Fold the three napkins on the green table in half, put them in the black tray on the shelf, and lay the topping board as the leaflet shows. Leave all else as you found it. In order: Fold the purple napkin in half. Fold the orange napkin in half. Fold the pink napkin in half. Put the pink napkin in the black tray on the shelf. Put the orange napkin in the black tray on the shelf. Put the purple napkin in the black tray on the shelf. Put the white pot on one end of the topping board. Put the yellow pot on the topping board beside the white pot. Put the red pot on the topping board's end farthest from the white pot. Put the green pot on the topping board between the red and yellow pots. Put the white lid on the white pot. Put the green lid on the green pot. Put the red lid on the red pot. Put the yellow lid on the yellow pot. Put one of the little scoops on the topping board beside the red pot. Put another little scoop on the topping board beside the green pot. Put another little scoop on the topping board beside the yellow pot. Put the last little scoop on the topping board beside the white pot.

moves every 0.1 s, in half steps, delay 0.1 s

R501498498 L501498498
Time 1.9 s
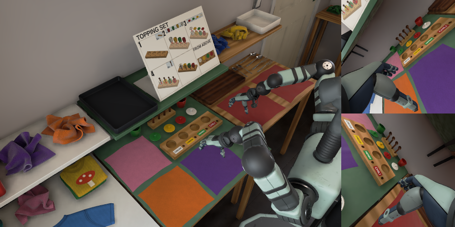C544 R588757529500600501418500557081t513490603i518589604m503590605r489590602e674687518 L545744447499600500582501443081t513510603i518411604m503411605r489410602e563666372

B500504498
B499514493
L499500494 B499527486
B498540479
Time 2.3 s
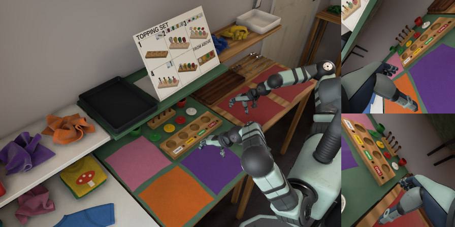C544 R589758528500600500418500558081t513490603i518589604m503590605r489590602e673687516 L544744446499600500582501442081t513510603i518411604m503411605r489410602e561666371

B498551474
B498558471
B498562469
B498563467
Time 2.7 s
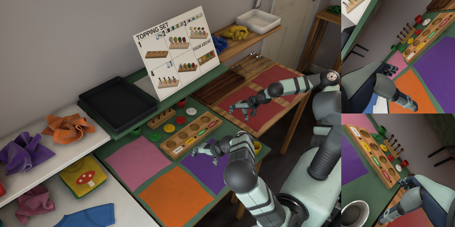C544 R586757513500600501423500564081t513490603i518589604m503590605r489590602e670687497 L535744434499600500577501436081t513510603i518411604m503411605r489410602e548666360

B498560469
B498554472
B498545477
B498533483
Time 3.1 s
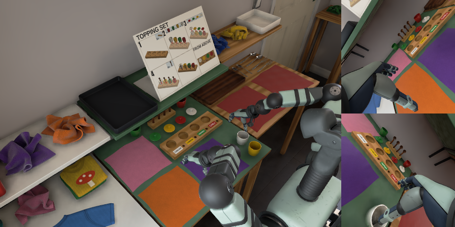C544 R582757497500600501429500571081t513490603i518589604m503590605r489590602e665687473 L524744424500600501571501429081t513510603i518411604m503411605r489410602e530666348

B499521489
hold
hold
hold
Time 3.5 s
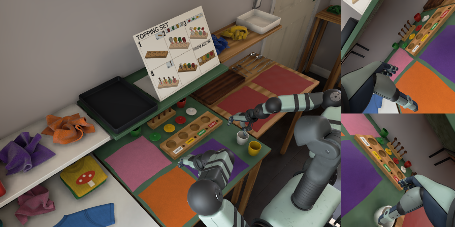C544 R580757493500600501431500573081t513490603i518589604m503590605r489590602e662687464 L521744421500600501569501427081t513510603i518411604m503411605r489410602e523666344

hold
hold
hold
hold
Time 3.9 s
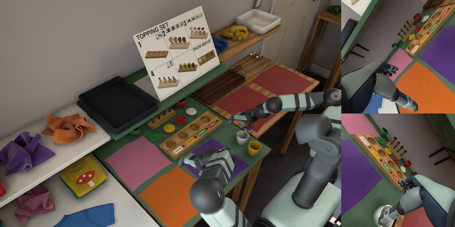C544 R581757493500600501431500572081t513490603i518589604m503590605r489590602e662687465 L521744421499600500569501428081t513510603i518411604m503411605r489410602e523666344

hold
R497506493t500501500i500499500m500499500r500499500 L509514511t500499500i500501500m500501500r500501500
R492514487t500504501i500498501r500497500 L514528522t500496501i500502501r500503500
R489520485t500513503i500493502m500496500 L517534529t500487503i500507502m500504500
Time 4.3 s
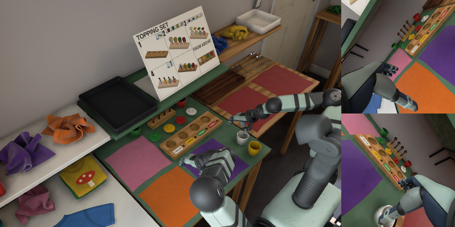C544 R580758492500600501431500573081t513490603i518588605m503589605r489589602e662687465 L522746423499600500569501428081t513510603i518412605m503411605r489411602e523666346

R489518485t500502501i500497501m500498500r500499500 L516534530t500498501i500503501m500502500r500501500
R490518483t500501500m500500501r500498500 L517536529t500499500m500501500r500502500
R490518483m500499500 L518534527m500502500
R489518485m500499500r500497500 L518534527t500499500m500501500r500503500
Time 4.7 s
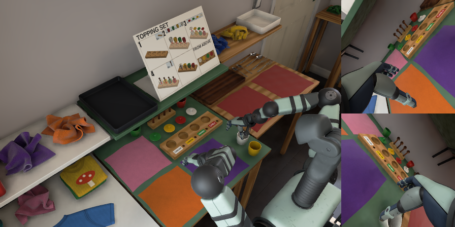C544 R578763490500600501431500572079t512494605i518584606m503588606r490586602e658687466 L526754430499600500569501427078t513505605i518416606m503413605r490413602e525668357

R489518485t500509502i500496501m500496500r500497500 L515534527t500491502i500504501m500503500r500503500
R489518485t500499500i500498500m500499500 L515534527t500501500i500502500
R490518483t500501500i500497500m500496500r500497500 L517534529t500499499i500503499m500505500r500503500
R490518483t500499500m500500499 L517534529t500498500i500501500m500502500
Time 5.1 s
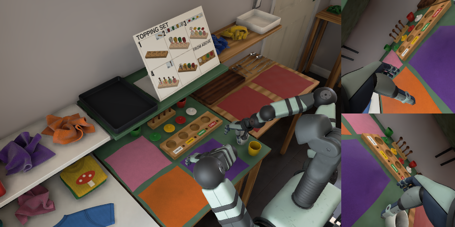C544 R575767487500600500431500572073t513498605i518582606m503585606r490583602e654687467 L529761437499600500569501427072t513502606i518418606m503416605r490417602e527672367

R490518483t500508501i500497501m500497500r500497500 L517534529t500484501i500508501m500505500r500503500
R489518485t500498499i500501499m500499500r500499500 L517534529t500501499i500501500m500502500
R487518484t500500499i500498499m500495500r500497500 L517534529t500501499i500502499m500504500r500503500
R487518484t500498499i500499499m500495500 L517534529t500506499i500497499m500501500
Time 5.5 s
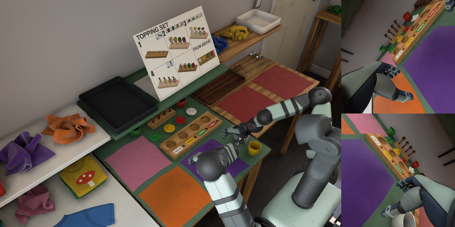C544 R573771484500600500431500572069t513500606i518580606m503582605r490581602e650687468 L533769443499600500569500427062t513496606i518423606m504420605r490420602e530677376

R490516486t500502499i500498500 L515530525t500490500i500505500m500505500r500502500
R495508489t500507501i500496501 L510518514t500501500i500500499m500501500
Rt500516501i500490501m500496500 Lt500493500i500505500m500503500
R501498496t500500499i500500499m500499500 Lt500505499i500498500m500499500
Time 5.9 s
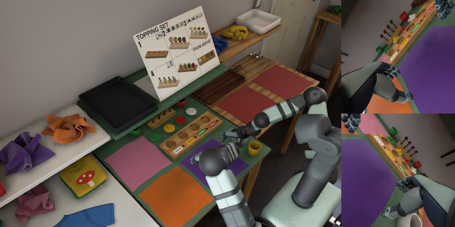C544 R571774482500600500431500572062t513503605i518577606m503578605r490578602e645687468 L535774448499600500569501427059t513495605i518424605m504424605r490422602e533682383

Rt500502500i500500499m500498500
Rt500492499i500505499m500502500
Lm500499500
hold
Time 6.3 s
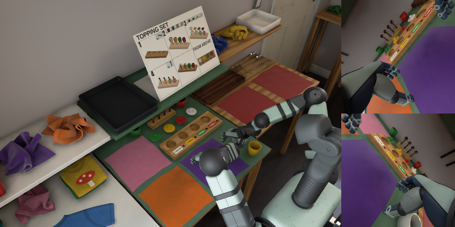C544 R571774482500600500431500572060t513504605i518576605m503576605r490578602e645687468 L535774448499600500569501427063t512498604i518423606m504423605r490422602e533682383

L499498494
hold
hold
hold
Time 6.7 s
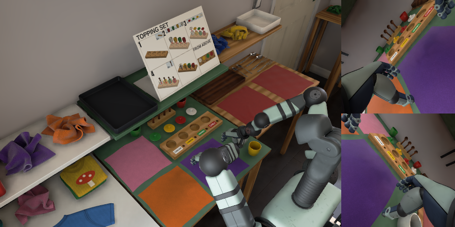C544 R571774482500600500431500572063t513501605i518577605m503578605r490578602e645687468 L535774448499600500569501427063t512499604i518423606m504423605r490422602e533681383

R501516496 L501518496
R505534493 L502536494
R505540493 L502542494
R503536495 L499536494
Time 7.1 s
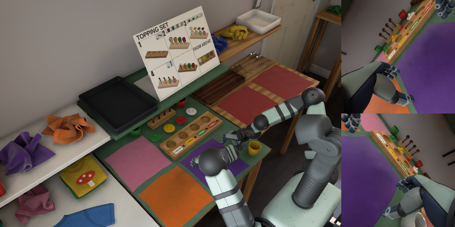C544 R572779481500600500431500572063t513501605i518577605m503578605r490578602e644689469 L535779447500600500569501427063t512499604i518423606m504423605r490422602e533684384

R503530495500502500500 L499528494
R501524496 L501522496e489522509
R501518496 L501518496e490518508
R499512497 L499514497
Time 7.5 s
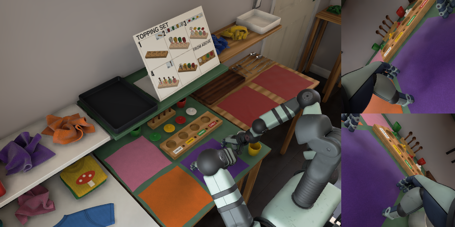C544 R572786481500600500432500573063t513501605i518577605m503578605r490578602e642693471 L535785447500600500569501427063t512499604i518423606m504423605r490422602e532688387

R499510497 L499510497
R501508498 L499510497
R501506498 L499508497
hold
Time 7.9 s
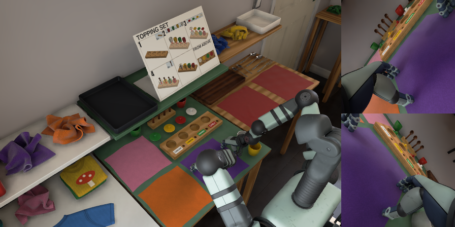C544 R572788481500600500432500573063t513501605i518577605m503578605r490578602e641694472 L535788447499600500569501427063t512499604i518423606m504423605r490422602e532690388

R499500497 L501500498
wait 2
L499498497
hold
R501500498 L499502497
R501502498 L499504497
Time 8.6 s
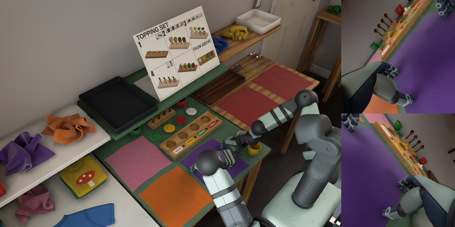C544 R572788481500600500432500573063t513501605i518577605m503578605r490578602e640694472 L535788447499600500569501427063t512499604i518423606m504423605r490422602e532690389

R499502497 L499504497498500499500
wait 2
Rt500501500i500497500m500498500r500498500 Lt500498500i500501500m500502501r500502500
Rt500504500i500494500m500495500r500495500 Lt500494500i500504500m500505501r500505500
Ri500494500 Lr500505500
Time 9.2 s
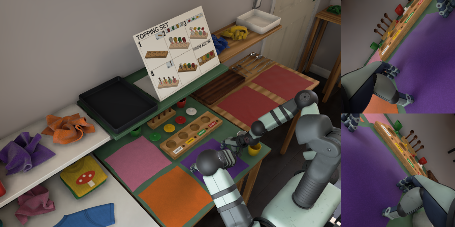C544 R572789481500600501432499573063t513501605i518577605m503578605r490578602e640695473 L535789447499600500569501427063t512498604i518423606m504423605r490422602e532691389

Rt500504500i500495500m500495500r500495500 Lt500495500i500504500m500505500r500505500
Rt500504500m500495500r500496500 Lt500497500i500504500m500505500r500504500
R502500497t500504500m500495500 Li500504500
Rt500506500i500496500m500498500r500496500 Li500500499m500501500r500503500
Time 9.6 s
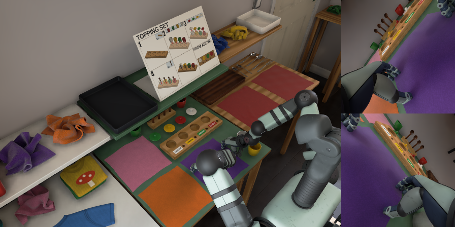C544 R572789481500600501432499573054t513505605i518570605m503574605r490572602e640695473 L535789447499600500569501427053t513492604i518427605m504426605r490428602e532691389

Rt501520498i500487499m500494500r500494500 Lt501485499i500507500m500504500r500503500
Rt502533493i500480497m500490499 Lt502472495i500515499m500508499
Rt503536488i499478495m500486498r500494500 Lt503462488i499522497m500513498r500503500
Rt503529487i499480494m500485497r500493500 Lt503468487i499522495m500514498r500505500
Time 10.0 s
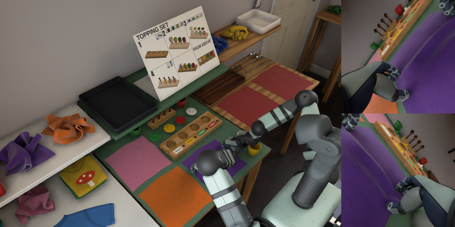C544 R572789481500600500432500573028t513523603i518559604m503567605r490566602e640695473 L535789447499600500569501427037t513480604i518433605m504429605r490432602e532691389

Rt502517492i499485495m500488498r500490500 Lt502479490i500519494m500514498r500508500
Ri500485495m500491499r500490500 Lt501490496i500514496m500511499r500510500
Rt502515492i500483494m500494499r500491500 Lt501490496i500515496m500509499r500510500
Rt503517491i500482493m500493498r500493500 Lt501489495i499516495m500509498r500508500
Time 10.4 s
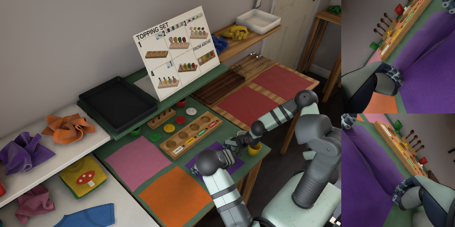C544 R572789481500600500432500573000t514539599i516550603m503553603r490556602e640695473 L535789447500600500569500427000t516456596i518447603m504444603r490440602e532691389

Ri500481492m500493498r500494500 Lt501487493i499517493m500509497r500506500
Rt504519489i502480492m501493498r500495500 Lt501486492i499518493m500509497r500505500
Rm501493498 Li500519493
Rt503520488i500479491m501492497r500497500 Lt502486492m501509497
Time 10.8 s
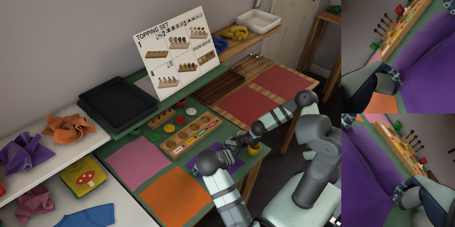C544 R572789481500600500432500573000t514539600i516549604m503551603r490549603e640695473 L535789447500600500569501427000t515456597i516447604m503447604r490448602e532691389

Rt504521488i501479491m500492497r500497499 Lt502485492i501520492r500501500
Ri501478490m500492497 Lt502484491m501509497r500502500
R501498498t503523487i500478490m500491497r500498499 L501500496i501521492m500510497
R501490498r500498500e509502501 L501494496
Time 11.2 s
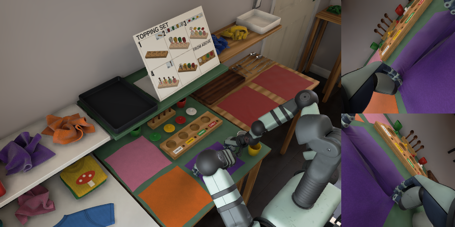C544 R572788481500600500432500573000t514538600i516549605m504549604r490546602e640695473 L535788447500600500569501427000t514455598i514447605m504448604r490451602e532691389

R501482498i500477489r500498500 L501486496t502484490r500501500
R499478497t503524486m500491496r500498500 L501478496t502482489i502522490m501509496r500502500
R499474497i499476489r500498500 L499474494m501509496
R499472497 L498472496i501523490
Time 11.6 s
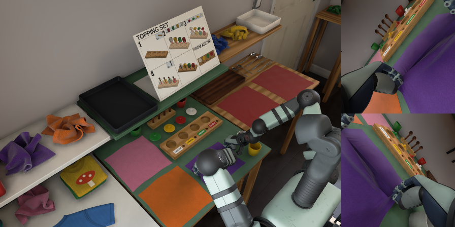C544 R572785481500600500432500573000t514538601i517549606m503549604r490544602e642694472 L535785447500600500569500427000t517456599i518447606m504450604r490453602e532689388

R499472497t503525485m501491496 L499472497t499481488m500509496r500501500
R500470500i498475488m501490496r500498500 L499470497i496523490r500502500
R500468500 L501468498
R501464498 L499466497
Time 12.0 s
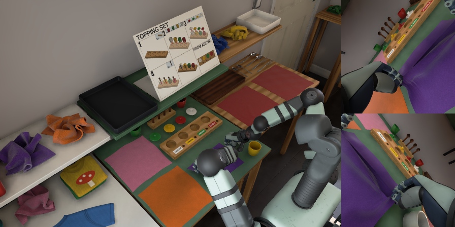C544 R572779481500600500432500573000t515537601i518549606m504548605r489543603e644690470 L535779447500600500569500427000t516453598i517447606m504456602r490455602e532685385

R499462497t503527484i498475488m500490495 L499462497t501483489i499525489m500503499
R499460497 L499460497m500503499
R498460499i498474487r500499500 L499460497
R500458500 L499458497t501482489m500503499r500501500
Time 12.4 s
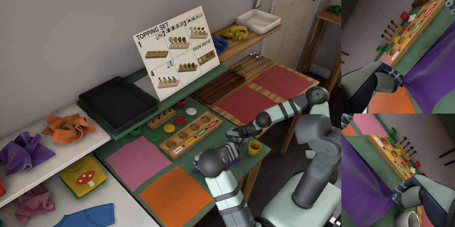C544 R572771481500600500432500573000t514537602i518549607m503548605r489542602e647686468 L535771447500600500569500427000t516453598i517447606m504457602r490456602e532680381

R500456500 L499456497
R501452498 L499454497t502482488i499526488m500504498
R499452497 L499452497i499527488r500501500
R499448497 L499450497m501503499
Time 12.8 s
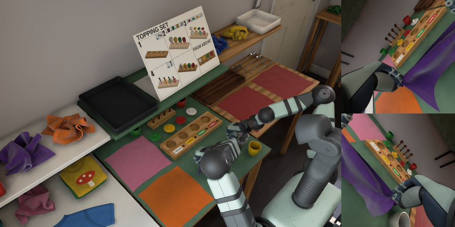C544 R573762482500600500432500573000t514537602i518549607m503548605r489541603e650682464 L535762447500600500569500427000t516452598i518446607m503459601r490456602e533676377

R499460497 L499460497
R499480497 L499480497t501482488
Lr500501500
hold
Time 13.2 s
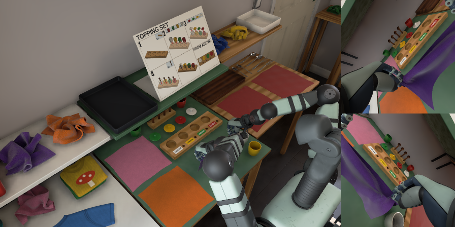C544 R573755481500600500432500573000t514537602i518549607m503548605r489541603e652679462 L535755446500600500569500427000t516452599i519446607m504460602r490457602e535672373

Lt501482487i497528488m500503499
hold
hold
Lt502478485i498528487r500501500
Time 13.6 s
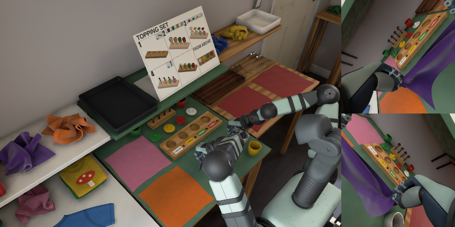C544 R572755481500600500432500573000t514537602i518549607m503548605r489541603e652679462 L535755446500600500569500427000t516453599i518447607m504460602r490458602e535672373

Lt502479486
hold
Lm500504498
Li498529487
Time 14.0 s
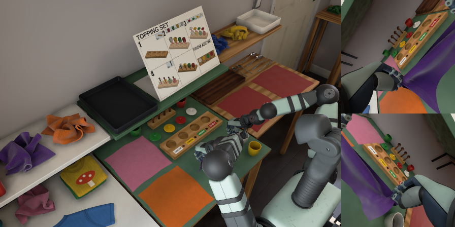C544 R572756482500600500432500573000t514537602i518549607m503548605r489541603e652679462 L535756447500600499569500427000t516452599i518447607m504460602r490459602e535672373

R506504492 L504504491
R511516488 L510516485t502480486r500501500
R512524486 L514526483
R509526487e501518516 L513526485
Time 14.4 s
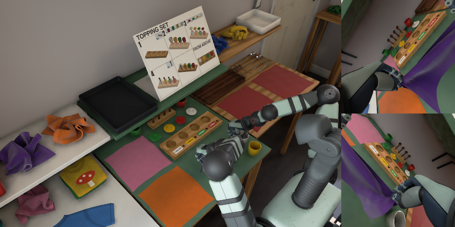C544 R574758480500600500432500573000t514537602i518549607m503548605r489541603e652680462 L536758445500600500569500427000t516452599i519447607m504461602r490459602e535672373

R507524490e500518514 L508524488
R503522495e495512511 L503520492
R497518501e492508509 L498520499
R492518504e486508510 L492518504
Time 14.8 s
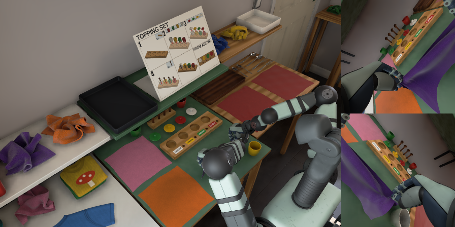C544 R575763479500600500432500573000t514537602i518549607m503548605r489541603e652683464 L538763443500600500569500427000t516452599i519447607m504461602r490460602e535674375

R486516513e483508510 L485516511
R482514519e479510510 L480514518
R477514523e476510510 L477516523
R477514523 L475516522
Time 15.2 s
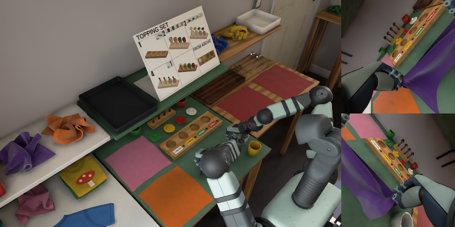C544 R571767483500600500432500573000t514537602i518549607m503548605r489541603e649684466 L535767447500600499569500427000t516452599i519447607m504461602r490460602e533677378

R478516521 L478514521
R480518518 L479516520
R480518518 L480518518
R482518519 L481520516
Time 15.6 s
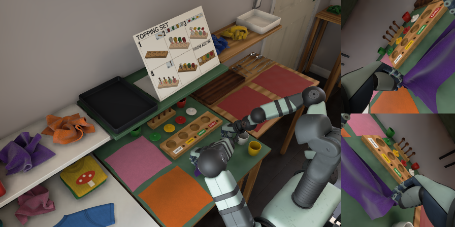C544 R567771488500600500432500573000t514537602i518549607m503548605r489541603e644687468 L530771452500600499569500427000t516452599i519447607m504461602r490460602e532681381

R483520517 L481522516
R484520516 L481520516e487528515
R484520516 L483520515
R484520516 L483520515
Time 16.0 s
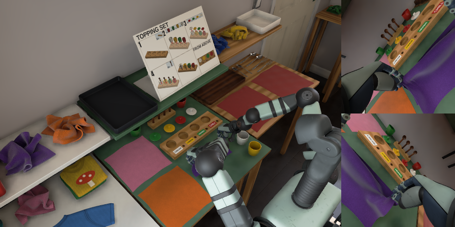C544 R563775492500600500432500573000t514537602i518549607m503548605r489541603e639689470 L526775456500600499569499427000t516452599i519447607m504461602r490460602e530686384

R485520514 L484520513
R485520514 L486520513
R486520513 L486520513
R488520511 L486520513
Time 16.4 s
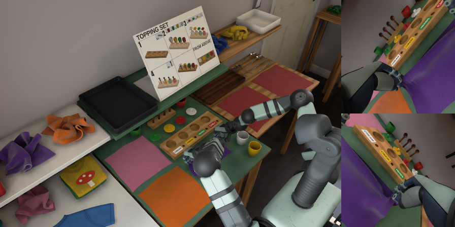C544 R559780496500600500432500573000t514537602i518549607m503548605r489541603e635693471 L523780460500600499569500427000t516452599i519447607m504461602r490460602e529690387

R488520511 L486518513
R488518511 L487520508
R489518512 L487520508
R490518510 L489518509
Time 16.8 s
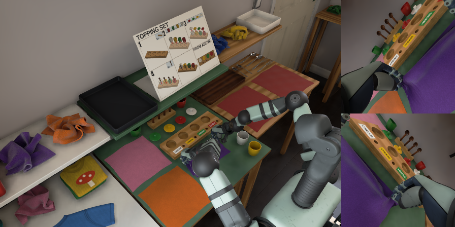C544 R557784498500600500432500573000t514537602i518549607m503548605r489541603e631696472 L520785463500600499569499427000t516452599i519447607m504461602r490460602e529694390

R494514505 L491512506
L497506501502500501500
L499500497
hold
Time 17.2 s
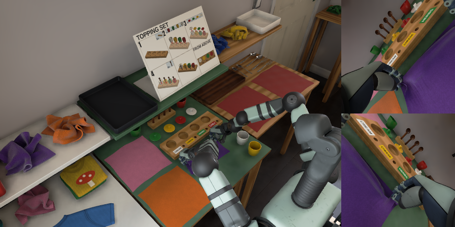C544 R555787500500600500432500573000t514537602i518549607m503548605r489541603e629698473 L519787464500600500569500427000t516452599i519447607m504461602r490460602e529697391

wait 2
Rt503524487i498476489m501491496 Lt501483489i497527488m500501499r500499500
R498498499t500512495i499486494m500495498r500504500 Lt499497498i498518493m500497501r499496500
Rt499497502i500497498m500499500r500507500 Lt497513504i499508497m500492503r500493500
Rt498493503i499500499m500501500r500507500 L497498498500500500500t496518505i498505498m500490504r500493500
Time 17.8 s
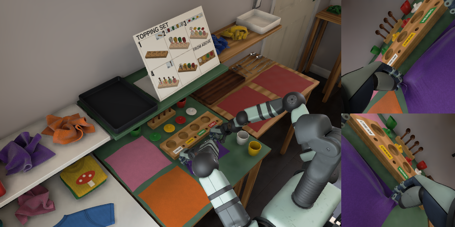C544 R555787500500600500432500573000t515537602i518549607m504548605r489542603e629698473 L519787464500600500569500427000t516452600i519447607m504461602r490459602e529697391

R501498498t498492503i500500499 Lt496520505i499506498m500490504r500495500
Ri500500499m500499500r500501500 Lt495516504i499506498r500498500
Rt499495500i500503500m500503500r500503500 Lt496515502i500499500m500492502r500496500
Rr500504500 Lt499505500i500496500m500496500r500496500
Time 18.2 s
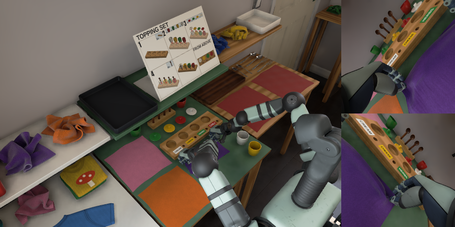C544 R555787500500600500432500573006t513530605i518548605m504548605r489548603e629698473 L518787464500600500569500427006t513471605i518452605m504451606r490452602e528697391

R499496497 L501498498t501500499m500499499
Rt500501500i500500501m499500500r500500499 Lt501495499i500498500m500502499r500499500
Rt500498500i500503500m500503500r500502500 Lt501500499i500496500m500499499r500497500
R499496497t500499500i500502500m500501500r500501500 L501496498t501499500i500498500m500499500r500499500
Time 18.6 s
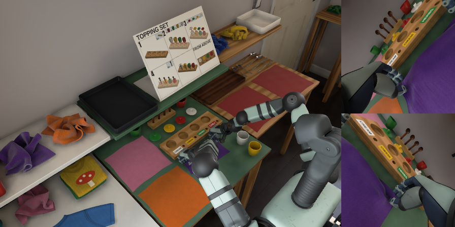C544 R555787500500600500432500573011t512527605i517551606m503551605r489552602e629698473 L518787464500600500569500427014t512475604i518449605m504448605r490448602e528697391

Rt500497500i500503500m500503500r500503500 Lt500504500i500496500m500496500r500496500
R499496497t500497500i500503500m500503500r500503500 L499494497t500502500r500498500
R499494497r500503500 L499494497t500504500i500496500m500496500r500496500
Rt500498500i500503500m500502500r500503500 L499494497t500503500i500497500m500497500r500497500
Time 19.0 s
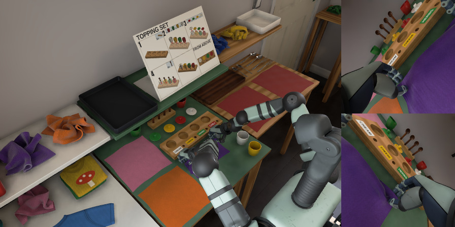C544 R555786500500600500432500573016t512525605i517554606m503554605r489554602e629697473 L518786464500600500569500427018t512476604i518445605m504445605r490445602e529697391

R501494498t500498500m500502500 L499494497t500504500i500497500m500497500r500496500
R501492498i500502500m500502500r500502500 L499492497i500497500m500497500
R501488498t501497500i500502500m500502500r500502500 L499490497t500503500i500497500m500497500r500497500
R499486497i500502500m500502500r500502500 L499488497
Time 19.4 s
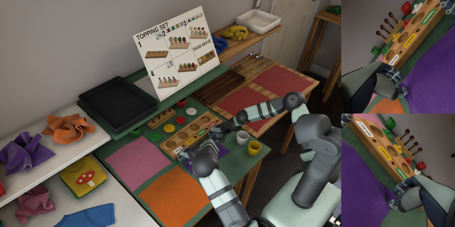C544 R555785500500600500432500573021t512523605i518557606m503556605r489557602e629697473 L518785464500600500569500427026t512480604i518442605m503441605r490441602e529696391

R499484497t500497500i500502500m500502500r500502500 L499486497t500504500i500497500m500497500r500497500
R499484497t500498500i500502500m500502500r500502500 L499482497t500503500r500497500
R501482496t500498500i500502500m500502500r500502500 L501480496t500504500i500497500m500497500r500497500
R503478492t500498500i500502500m500502500r500502500 L503478492t500502500
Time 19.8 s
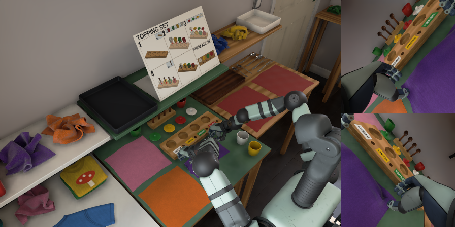C544 R555782500500600500432500573026t513520605i518559606m503559605r489559602e630695472 L518782464500600500569500427032t512483604i518438605m503438605r489438602e529694390

R504472488t500497500i500502500m500502500r500502500 L504476488t500503500i500497500m500497500r500497500
R506470485t500498500i500502500m500502500r500502500 L505472486t501501500
R506466480t500498500i500502500m500502500r500502500 L506468480t501503500i500497500m500497500r500497500
R510466475m500502500e516486494 L509464477t500501500
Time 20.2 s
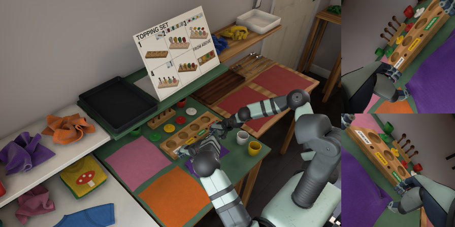C544 R556777498500600500432500573031t512517605i518561606m503561605r489562602e632692471 L519778463500600500569500427038t512486604i518435605m503435605r489435602e529691387

R509462472t500497500i500502500m500502500r500502500 L508462474t500504500i500497500m500497500r500497500
R510458471t500494500i500505500m500505500r500505500 L509460472t500507500i500494500m500495500r500494500
R509468477t500491500i500508500m500508500r500508500 L508468478t500510500i500491500m500492500r500491500
R504484488t500489500i500510500m500511500r500511500 L504484488t500510500i500491500m500491500r500491500
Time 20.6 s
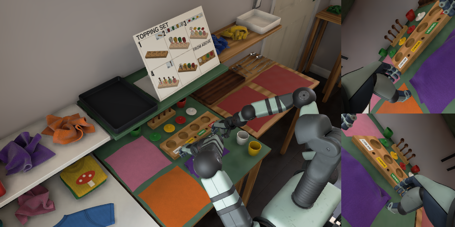C544 R558770493500600500432500573037t512515605i518564606m503564605r489564602e636688468 L521770458500600500569500427045t513489604i518431605m503431605r489431602e529684382

Rt500489500i500511500m500511500r500511500
hold
Rt500499500i500501500m500501500r500501500 Lt500499500i500501500m500501500r500501500
R485498473t500501500i500499500m500499500r500499500 L487498474
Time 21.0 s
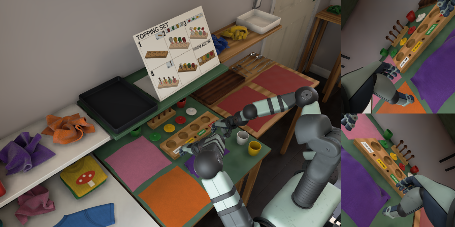C544 R559768492500600500432500573062t512502605i518577606m503577605r489577602e636687468 L521768457500600500569500427063t513499604i518423605m503423605r489422602e529683381

R462498435t500499500i500502500m501500500r501500500 L463498438i500501500m500501500r500501500
R447498412t500502500i500499500m500497500r500498500 L445500414t500497500i500503500m500503500r500503500
R442498409t500501500i500501500m500499500r500496500 L443502410t500493500i500504500m500502500r500505500e442490429
R448500418t501512500i500494500m500497500r500495500 L449502419t500498500i500502500r500501500
